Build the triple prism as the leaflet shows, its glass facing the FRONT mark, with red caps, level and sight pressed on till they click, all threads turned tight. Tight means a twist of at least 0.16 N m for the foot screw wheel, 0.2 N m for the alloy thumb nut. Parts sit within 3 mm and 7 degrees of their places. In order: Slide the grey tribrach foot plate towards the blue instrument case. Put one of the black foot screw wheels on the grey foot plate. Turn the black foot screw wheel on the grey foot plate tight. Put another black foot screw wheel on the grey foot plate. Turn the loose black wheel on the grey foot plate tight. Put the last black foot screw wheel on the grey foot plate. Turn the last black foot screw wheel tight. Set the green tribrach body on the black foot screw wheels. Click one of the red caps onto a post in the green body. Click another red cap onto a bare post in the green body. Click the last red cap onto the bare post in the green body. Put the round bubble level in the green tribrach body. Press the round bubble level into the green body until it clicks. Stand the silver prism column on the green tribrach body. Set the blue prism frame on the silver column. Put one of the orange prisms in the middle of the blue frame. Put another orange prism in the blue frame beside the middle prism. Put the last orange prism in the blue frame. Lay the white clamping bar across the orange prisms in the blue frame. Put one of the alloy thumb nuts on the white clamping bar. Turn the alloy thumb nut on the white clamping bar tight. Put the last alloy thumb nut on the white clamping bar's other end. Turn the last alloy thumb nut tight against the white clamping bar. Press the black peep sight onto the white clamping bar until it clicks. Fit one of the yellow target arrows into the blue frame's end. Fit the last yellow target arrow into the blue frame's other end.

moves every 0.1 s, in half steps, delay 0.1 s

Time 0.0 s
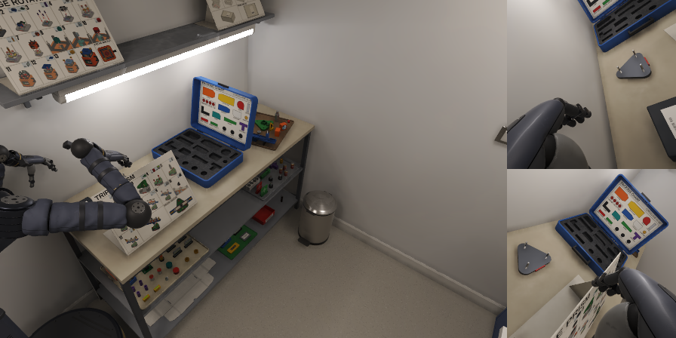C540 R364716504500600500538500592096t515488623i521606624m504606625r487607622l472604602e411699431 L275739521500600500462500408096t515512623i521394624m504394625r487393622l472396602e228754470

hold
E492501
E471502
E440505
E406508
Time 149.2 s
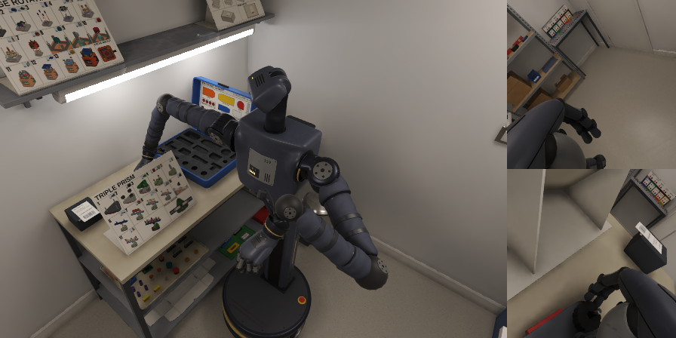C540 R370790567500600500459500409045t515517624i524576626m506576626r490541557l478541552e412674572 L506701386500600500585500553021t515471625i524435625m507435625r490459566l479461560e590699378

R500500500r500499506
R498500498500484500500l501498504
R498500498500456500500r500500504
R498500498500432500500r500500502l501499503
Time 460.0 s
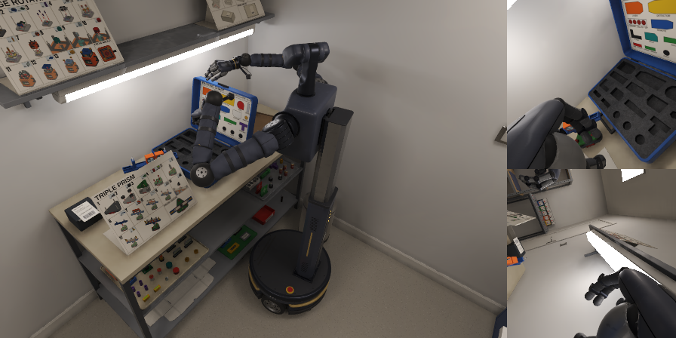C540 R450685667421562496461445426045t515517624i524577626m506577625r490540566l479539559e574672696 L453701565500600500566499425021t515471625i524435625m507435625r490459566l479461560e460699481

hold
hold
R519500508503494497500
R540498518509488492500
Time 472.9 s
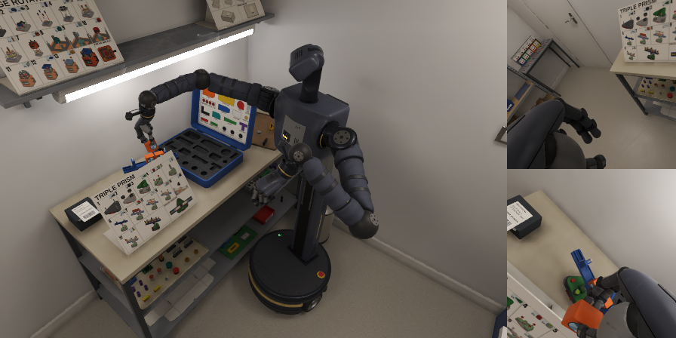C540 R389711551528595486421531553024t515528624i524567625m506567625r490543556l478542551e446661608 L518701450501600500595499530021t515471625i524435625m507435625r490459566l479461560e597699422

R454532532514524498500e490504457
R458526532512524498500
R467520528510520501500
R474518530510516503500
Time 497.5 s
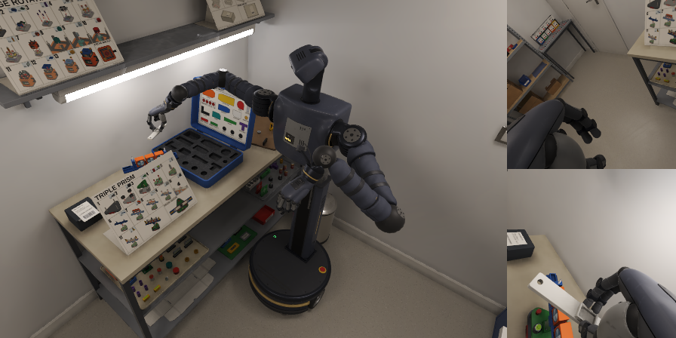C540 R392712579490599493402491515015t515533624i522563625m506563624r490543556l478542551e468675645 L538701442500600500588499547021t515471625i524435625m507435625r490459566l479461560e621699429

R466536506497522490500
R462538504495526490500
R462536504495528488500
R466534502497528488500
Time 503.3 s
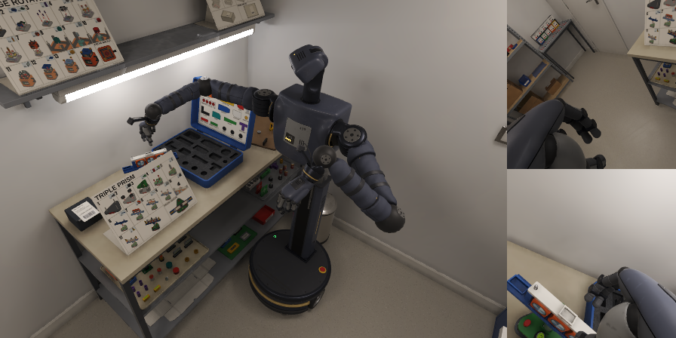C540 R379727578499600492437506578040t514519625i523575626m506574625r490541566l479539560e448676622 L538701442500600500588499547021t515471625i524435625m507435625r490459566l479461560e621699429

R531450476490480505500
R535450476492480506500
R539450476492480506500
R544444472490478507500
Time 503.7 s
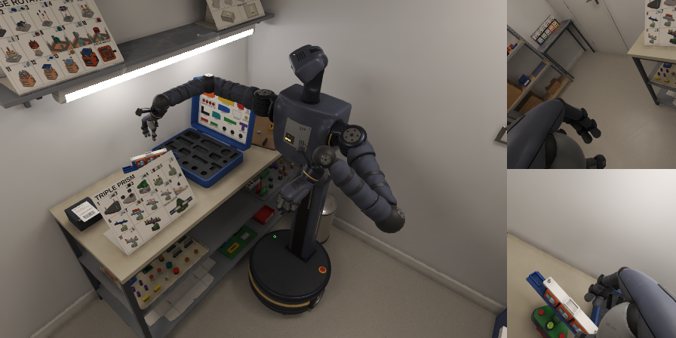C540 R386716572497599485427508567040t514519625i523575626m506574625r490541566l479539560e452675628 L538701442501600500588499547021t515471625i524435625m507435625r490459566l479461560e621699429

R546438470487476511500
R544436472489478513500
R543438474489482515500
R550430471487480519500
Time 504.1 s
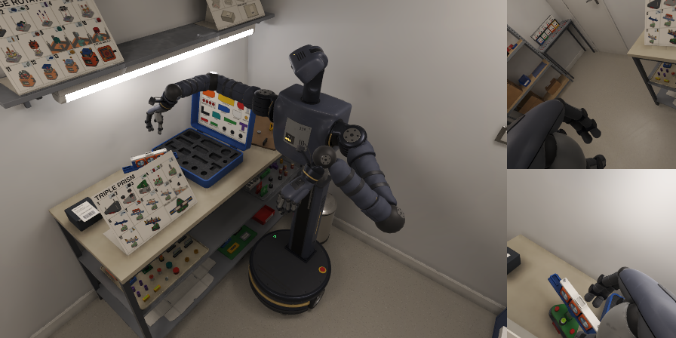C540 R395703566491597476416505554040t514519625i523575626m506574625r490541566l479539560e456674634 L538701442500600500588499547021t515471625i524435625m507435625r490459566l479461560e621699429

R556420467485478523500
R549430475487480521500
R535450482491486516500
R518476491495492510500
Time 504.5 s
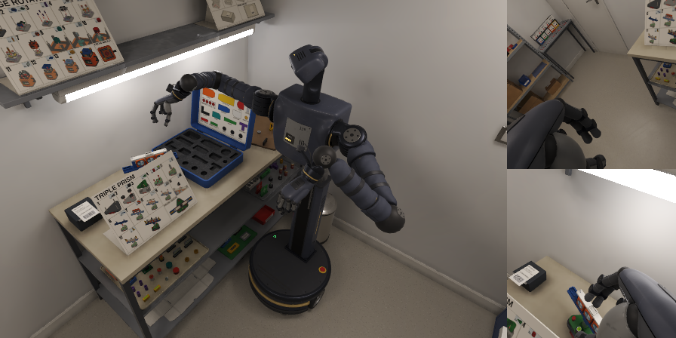C540 R406687560479591464409495541040t514519625i523575626m506574625r490541566l479539560e461674639 L538701442500600500588499547021t515471625i524435625m507435625r490459566l479461560e621699429

hold
R498500500
hold
hold
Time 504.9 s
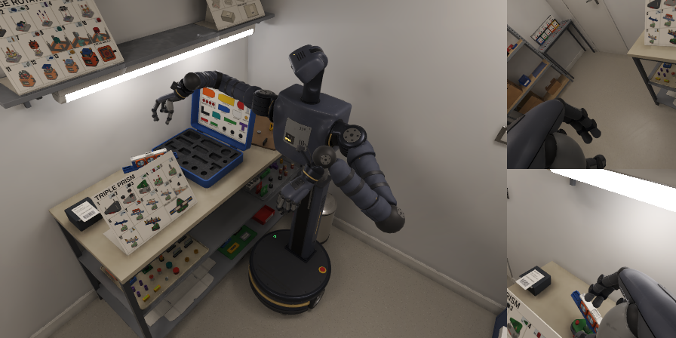C540 R406686559478590463408494539040t514519625i523575626m506574625r490541566l479539560e461674639 L538701442500600500588499547021t515471625i524435625m507435625r490459566l479461560e621699429

B500500496
B500500488
B500500478
L498500502 B500500469
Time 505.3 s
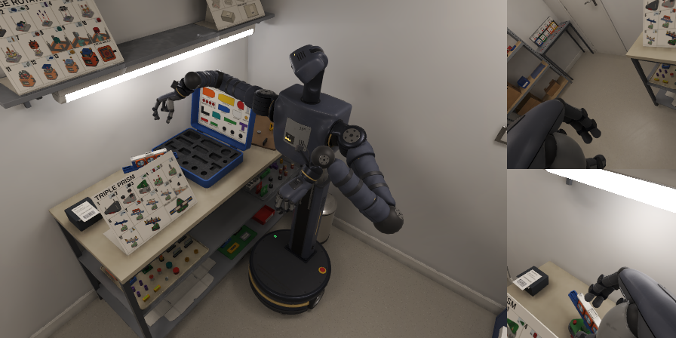C540 R407686562477590464409494541040t514519625i523575626m506574625r490541566l479539560e462674641 L536701442500600500589500545021t515471625i524435625m507435625r490459566l479461560e619699428

R500500504 B500500461
R500500504 B500500453
B500500445
R500500502 L498500502 B500500438
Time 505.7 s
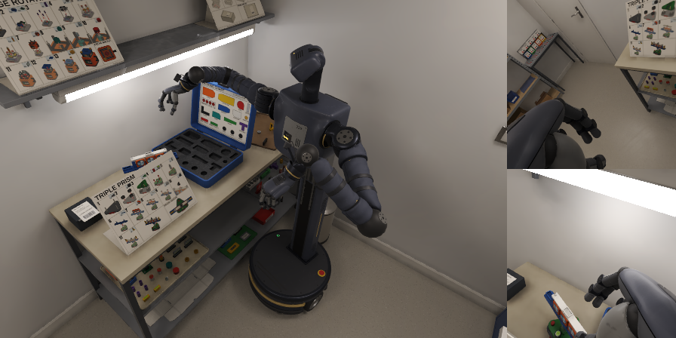C540 R409686587472590468416494554040t514519625i523575626m506574625r490541566l479539560e476674657 L519701449500600500595499531021t515471625i524435625m507435625r490459566l479461560e599699423

B500500432
R501500504 B500500427
B500500423
R502500501500502500500 B500500421
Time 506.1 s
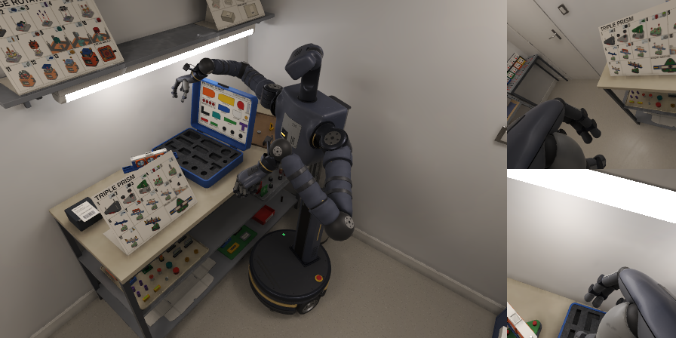C540 R419686622466591474430494571040t514519625i523575626m506574625r490541566l479539560e500674676 L497701464501600500599499511021t515471625i524435625m507435625r490459566l479461560e569699421

B500500419
B500500417
B500500417
L500498500 B500500418
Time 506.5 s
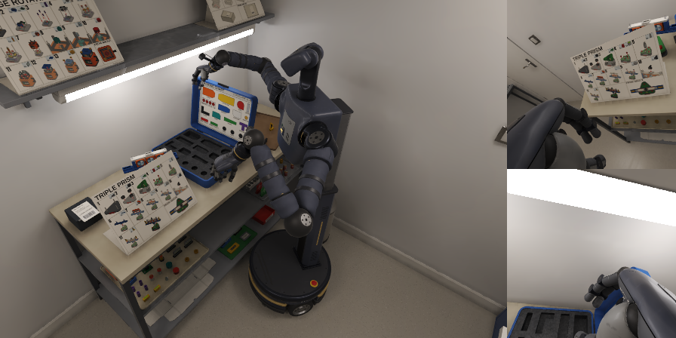C540 R440686657461591484450494586040t514519625i523575626m506574625r490541566l479539560e531674690 L477701485501600500599499486021t515471625i524435625m507435625r490459566l479461560e536699426

B500500420
B500500423
B500500428
B500500434
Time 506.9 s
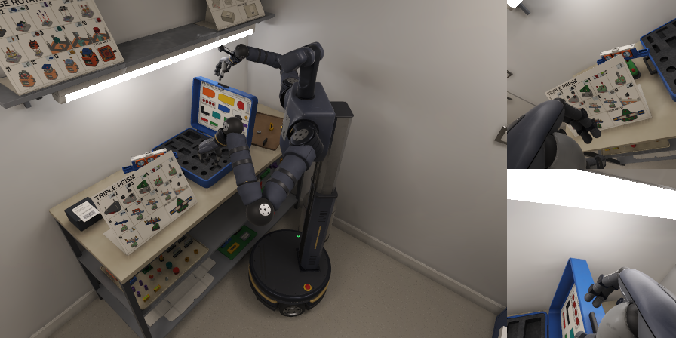C540 R467686685458591493471494595040t514519625i523575626m506574625r490541566l479539560e563674696 L463701509501600500593499464021t515471625i524435625m507435625r490459566l479461560e507699438

B500500440
B500500447
R498498499 L501500498 B500500454
B500500462
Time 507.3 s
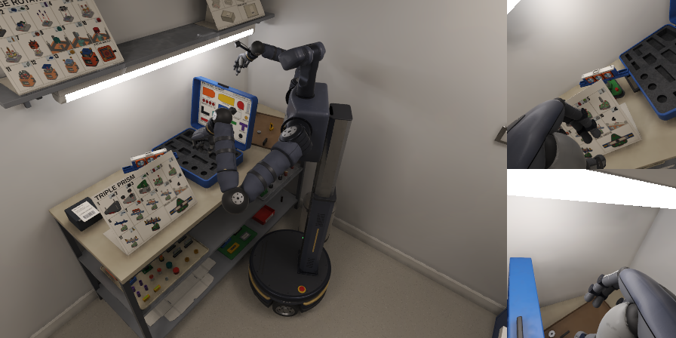C540 R489686701457590500486494599040t514519625i523575626m506574625r490541566l479539560e585674696 L457701528501600500586499449021t515471625i524435625m507435625r490459566l479461560e488699450

B500500471
R499500497 L499500497 B500500480
R498500496 B500500490
R497500498500498500500 L500500496
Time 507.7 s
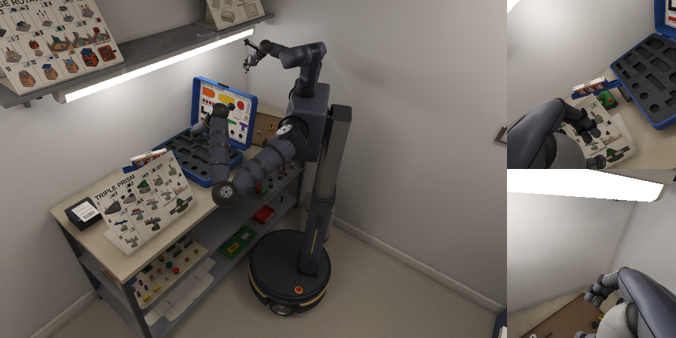C540 R498686706457590503493494600040t514519625i523575626m506574625r490541566l479539560e594674695 L455701535500600500583499444021t515471625i524435625m507435625r490459566l479461560e482699456

R497500498
hold
L500500500
hold
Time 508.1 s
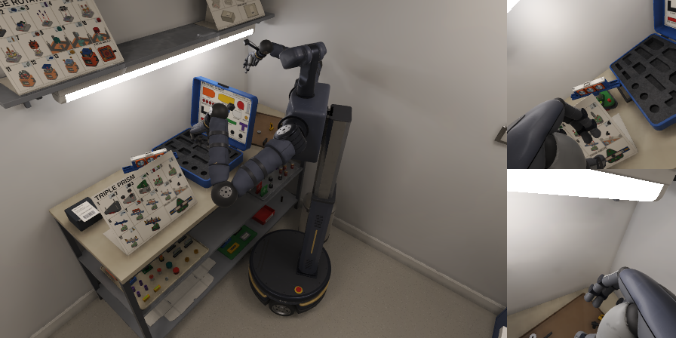C540 R498686706457590502492494599040t514519625i523575626m506574625r490541566l479539560e594674695 L455701535500600500583499444021t515471625i524435625m507435625r490459566l479461560e482699456

hold
R502520504496504495500
R506546506493506489500
R511580509489512479500
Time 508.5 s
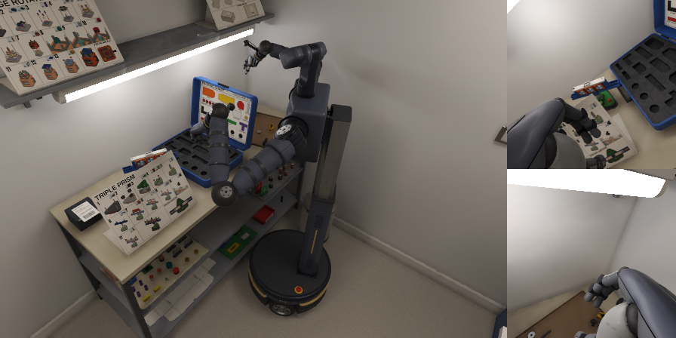C540 R498691706461592501494497600040t514519625i523575626m506574625r490541566l479539560e594674695 L455701535500600500583499444021t515471625i524435625m507435625r490459566l479461560e482699456

R516604512483516474500
R521612512481518473500
R523608512483518474500
R523598512486518477500
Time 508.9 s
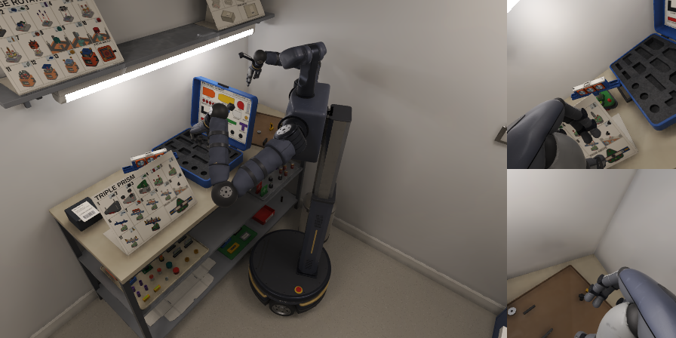C540 R503714708479597492507509599040t514519625i523575626m506574625r490541566l479539560e592674696 L455701535500600500583499444021t515471625i524435625m507435625r490459566l479461560e482699456

R522586511487520483500
R518574509489518487500
R518566506491516488500
R521570503491516488500
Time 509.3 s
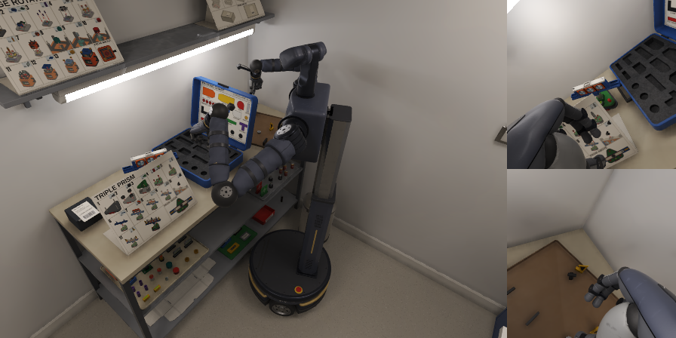C540 R508731710489598486522516596040t514519625i523575626m506574625r490541566l479539560e589675696 L455701535500600500583499444021t515471625i524435625m507435625r490459566l479461560e482699456

R524576503490518489500
R523574497492516490500
R520564493493514491500
R521562489496514491500
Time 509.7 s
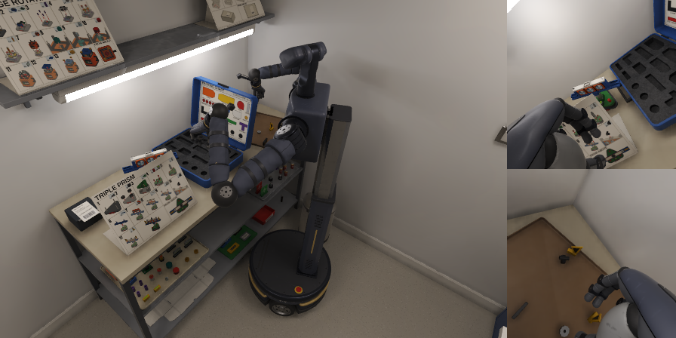C540 R513746710494598481534520592040t514519625i523575626m506574625r490541566l479539560e586676697 L455701535500600500583499444021t515471625i524435625m507435625r490459566l479461560e482699456

R520566486496514491500
R522570483499514490500
R521574480502514489500
R517572480503514490500
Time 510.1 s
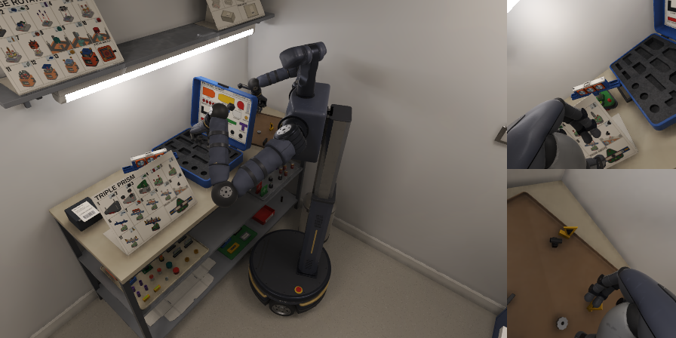C540 R517761706499598480545518587040t514519625i523575626m506574625r490541566l479539560e581679698 L455701535500600500583499444021t515471625i524435625m507435625r490459566l479461560e482699456

R513568482507514492500e460516504
R511566486515512495500
R505564487520510498500
R504558489522508502500
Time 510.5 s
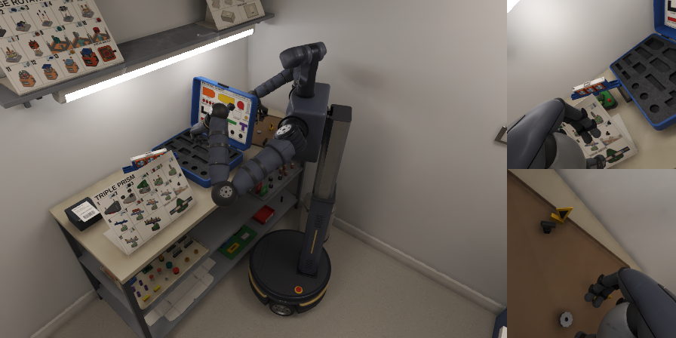C540 R520776703502599489554508584040t514519625i523575626m506574625r490541566l479539560e572684698 L455701535500600500583499444021t515471625i524435625m507435625r490459566l479461560e482699456

R502546492521508503500
R502526497514504504500
hold
hold
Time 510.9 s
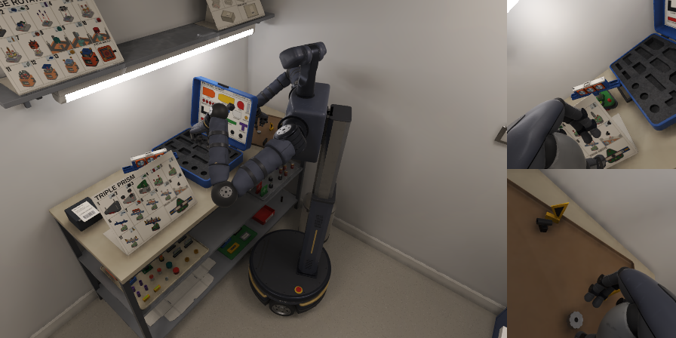C540 R520782703499600500556500583040t514519625i523575626m506574625r490541566l479539560e568687697 L455701535501600500583499444021t515471625i524435625m507435625r490459566l479461560e482699456

hold
hold
R500520500501502498500
R500538500t501502500i500498500
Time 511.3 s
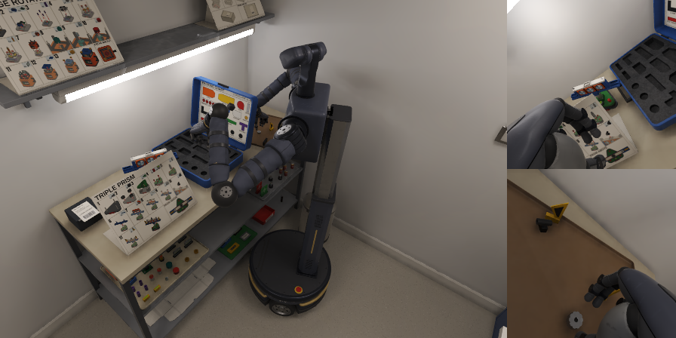C540 R520784702500600500557500582040t514519625i523575626m506574625r490541566l479539560e567688697 L455701535500600500583500444021t515471625i524435625m507435625r490459566l479461560e482699456

R500546500t501507499i500496499m500498499l500500499
R500542500t500505500i500495500m500497500l501500500
R500526500t500512500i500489500m500489500
Rt500509500i500490500m500489500
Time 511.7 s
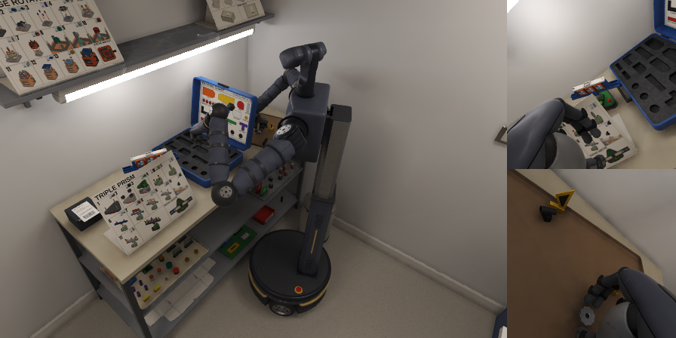C540 R520792702500600500557500582029t515526625i523569626m506570625r490541566l479539560e563692696 L455701535501600500583499444021t515471625i524435625m507435625r490459566l479461560e482699456

R502500501t500504500i500494500m500493500
Rm500500499
Rt501508498i500496499m500498499r500500499l500500499
R500500500t502516495i499493498m500495498r500500497l500500497
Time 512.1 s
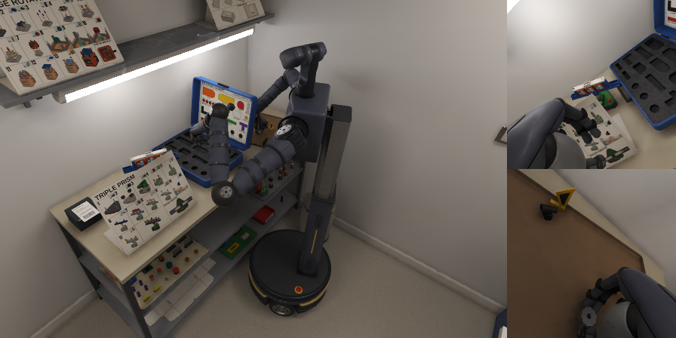C540 R520792703500600500557500582021t515528625i524564626m506565625r490541566l479539560e563692696 L455701535500600500583499444021t515471625i524435625m507435625r490459566l479461560e482699456

Rt502520493i499490496m499492497
R500496500498500499500r500500497
R500484500497498498500i498489497m500490497r500500497l501500498
R499466502492494498500t501517495i498489497l501501498
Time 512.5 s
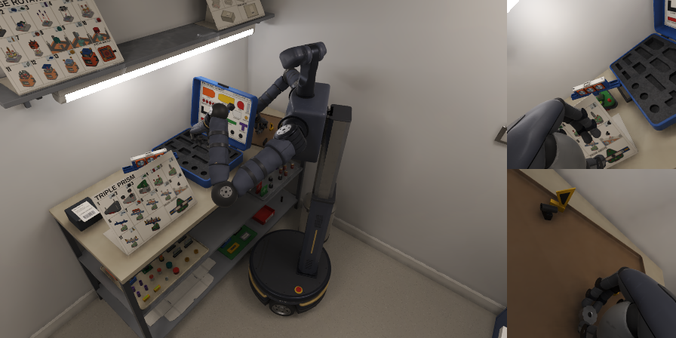C540 R520791703501600499557500582017t516532624i524563625m506565625r490541562l479539556e564691697 L455701535501600500583499444021t515471625i524435625m507435625r490459566l479461560e482699456

R497446510486486496500r500500497l501501498
R492430521481478493500r500500497l500500498
R482416531479474492500
R474406540479470492500i498491497r500501497l500500498
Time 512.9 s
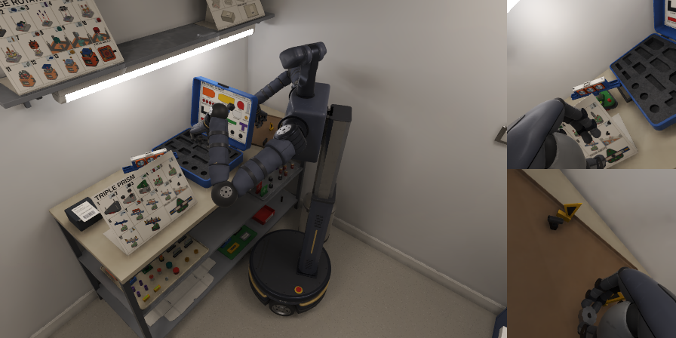C540 R518777706506599487544509589017t515531624i524562625m507564625r490540559l479540554e572684698 L455701535500600500583499444021t515471625i524435625m507435625r490459566l479461560e482699456

R463398543482468494500
R458390540487466495500
R457390530490464497500t501517495m499492497r499501499l500501499
R460392520493464500500
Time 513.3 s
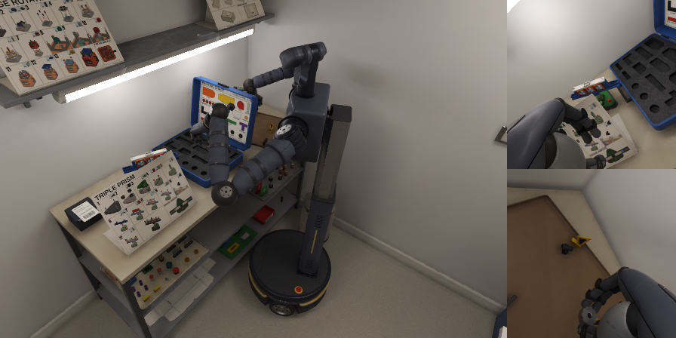C540 R510754714514597479522518596017t515531624i524562625m506564625r490541557l479540552e576679698 L455701535501600500583499444021t515471625i524435625m507435625r490459566l479461560e482699456

R464394506493462503500
R467394497493460503500
R471398485494456506500t501516495r500501499l500501499
R478402475495452509500
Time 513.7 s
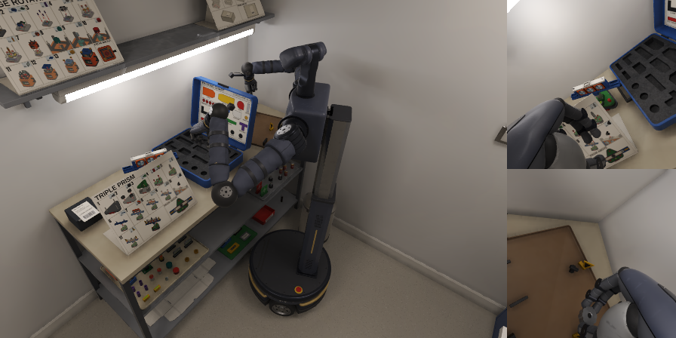C540 R503731714517596479492522597017t515531624i524562625m506564625r490542556l478541551e578676698 L455701535501600500583499444021t515471625i524435625m507435625r490459566l479461560e482699456

R483404466497446512500
R485402459500440516500
R489396452500436519500
R492390447502432524500
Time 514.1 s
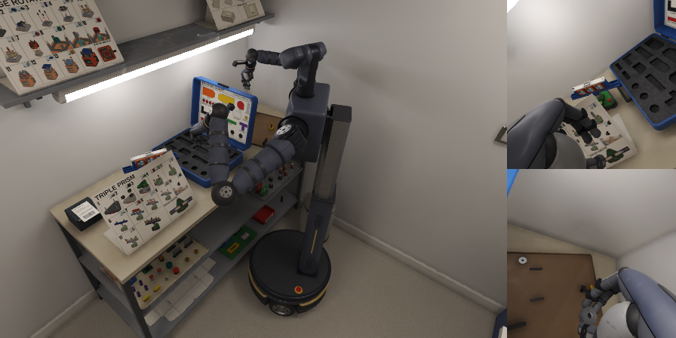C540 R500710706514598486450519584017t515531624i524562625m506564625r490543556l478542551e584674697 L455701535501600500583499444021t515471625i524435625m507435625r490459566l479461560e482699456

R494390443503432530500
R497398447502438532500
R498420460501452526500e528504496
R500448472500468519500e518506497
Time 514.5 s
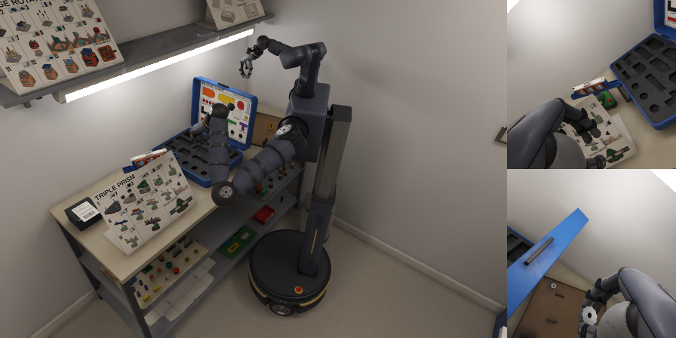C540 R498690696500600492418505557017t515531624i524562625m506564625r490543556l478542551e591673696 L455701535501600500583499444021t515471625i524435625m507435625r490459566l479461560e482699456

R499476486501484510500e510504499
R498494496e504502500
Re502500501
hold
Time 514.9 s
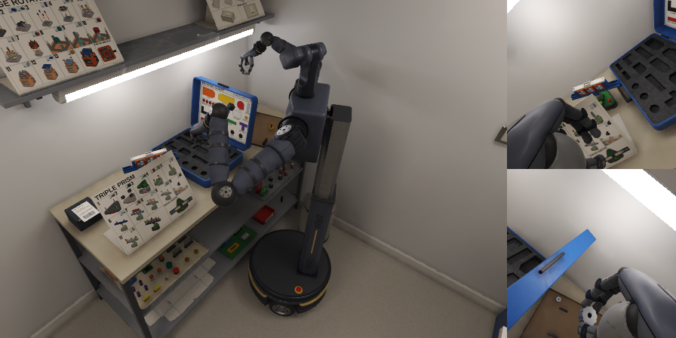C540 R498686693495600492412499547017t515531624i524562625m506564625r490543556l478542551e593674695 L455701535501600500583499444021t515471625i524435625m507435625r490459566l479461560e482699456

hold
hold
B500500505
B500500514
B500500525
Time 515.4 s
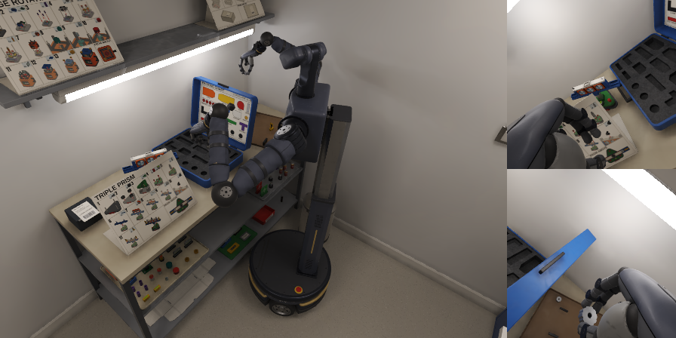C540 R497686693495600492412499547017t515531624i524562625m506564625r490543556l478542551e591674695 L455701534500600500583499444021t515471625i524435625m507435625r490459566l479461560e484699454

R498498496500498500500 L499500497 B500500535
L500500496 B500500545
R498498496 B500500554
B500500561
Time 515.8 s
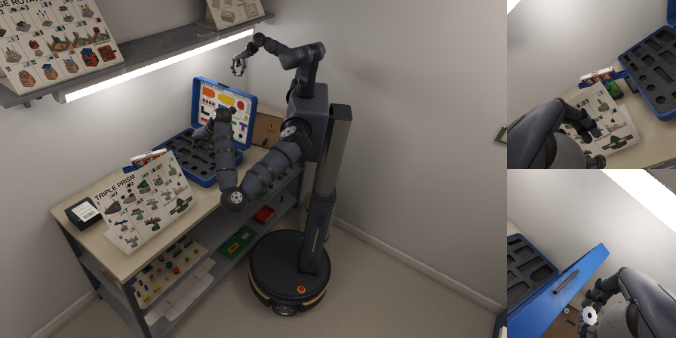C540 R482686683496600491407499536017t515531624i524562625m506564625r490543556l478542551e573674696 L459701521501600500589499454021t515471625i524435625m507435625r490459566l479461560e498699443

R498500499 B500500567
L500500497 B500500572
B500500577
B500500580
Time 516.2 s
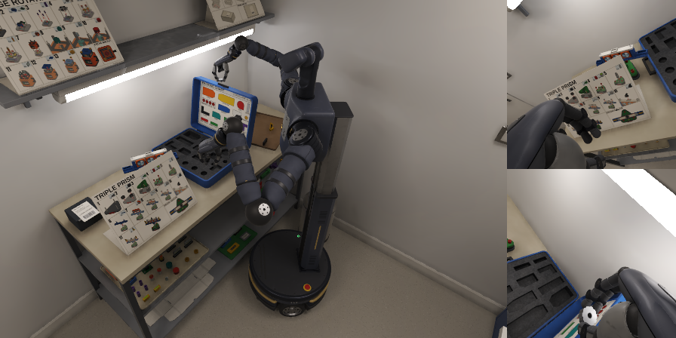C540 R458686662497600490401499516017t515531624i524562625m506564625r490543556l478542551e544674693 L468701498501600500596499473021t515471625i524435625m507435625r490459566l479461560e524699430

R500498497 L502500499 B500500581
B500500581
B500500580
B500500578
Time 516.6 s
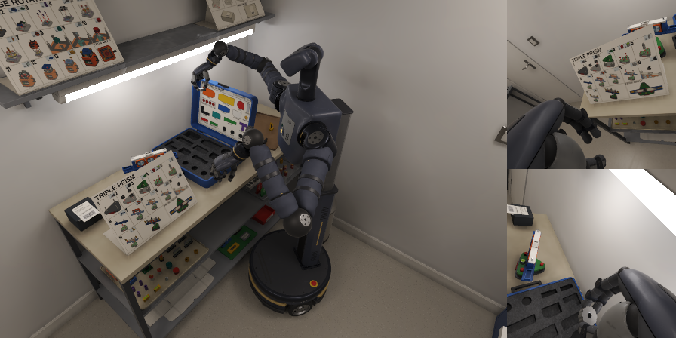C540 R438686634500600490400499495017t515531624i524562625m506564625r490543556l478542551e519674686 L483701477501600500600499494021t515471625i524435625m507435625r490459566l479461560e547699423

B500500574
Rt500516495m501492496 B500500569
R501500502 B500500562
B500500554
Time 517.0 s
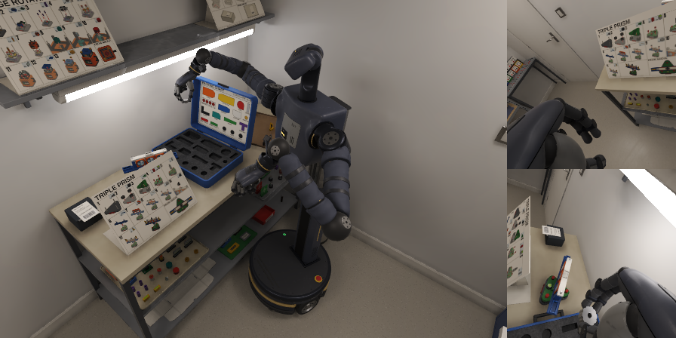C540 R423686599502600491404499471017t515531624i524562625m506564625r490543556l478542551e487674667 L506701457500600500598499519021t515471625i524435625m507435625r490459566l479461560e584699421

R501500504 B500500546
Rt501518494 B500500537
L498500502 B500500527
R500500502m499491496 B500500517
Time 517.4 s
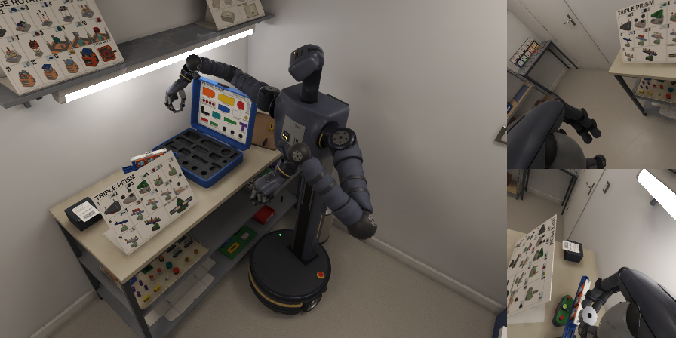C540 R419686580503600491409499459017t514531624i524562625m507564625r490543556l478542551e475674656 L519701449500600500595500531021t515471625i524435625m507435625r490459566l479461560e599699423

R500500504 L496498502
L498498502
hold
hold
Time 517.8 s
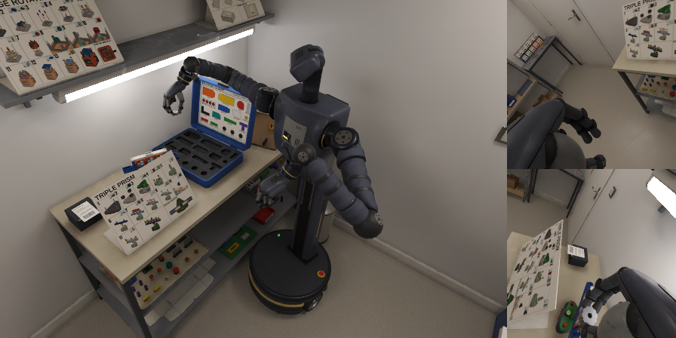C540 R419686577503600491410499457017t514531624i524562625m506564625r490543556l478542551e474674655 L521701448500600500594499533021t515471625i524435625m507435625r490459566l479461560e601699423

hold
hold
R488516499496490498500
R474534501490478499500
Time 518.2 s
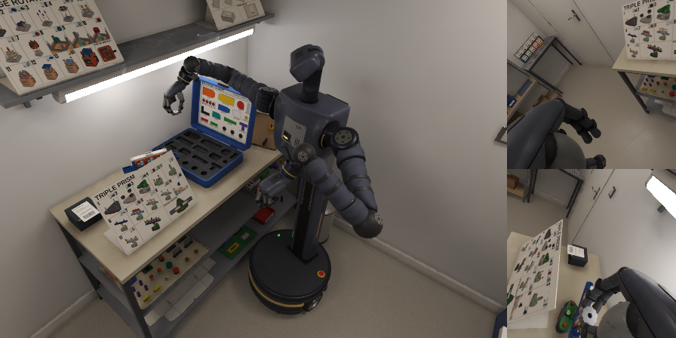C540 R419686577503599491410499456017t514531624i524562625m506564625r490543556l478542551e475674655 L521701448500600500594499533021t515471625i524435625m507435625r490459566l479461560e600699423

R462554500486468501500
R456564498482464504500
R458566498481468506500
R462558498483476510500
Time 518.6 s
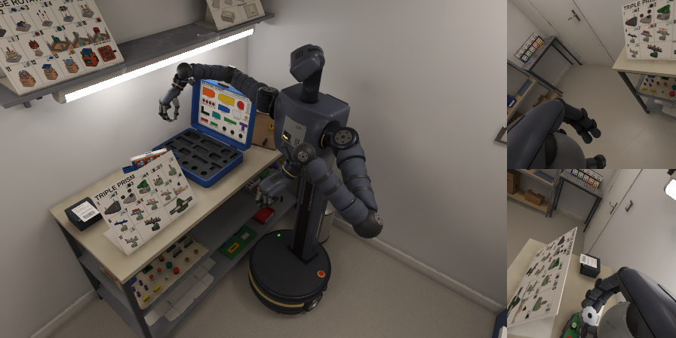C540 R411698576506598481423493437017t514531624i524562625m506564625r490543556l478542551e478675658 L521701449500600500594499533021t515471625i524435625m507435625r490459566l479461560e600699423

R468548497487480511500
R472542499489482511500t503518494i498490497
R474540501489484513500
R474538503491486513500
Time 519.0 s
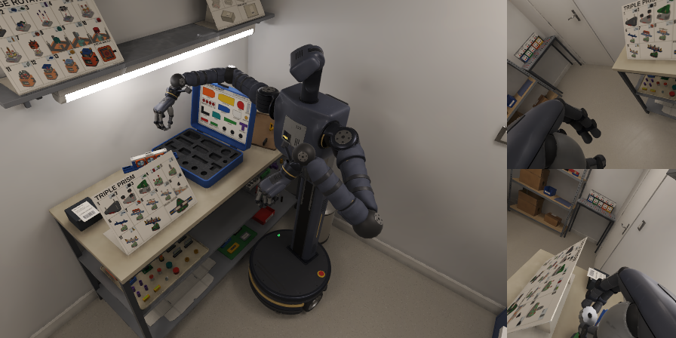C540 R403708575502596473434481427017t515531624i524562625m506564625r490543556l478542551e478675658 L521701448500600500594499533021t515471625i524435625m507435625r490459566l479461560e600699423

R472536505493486515500
R471536507496486519500
R471536509498484522500
R473536511500482524500
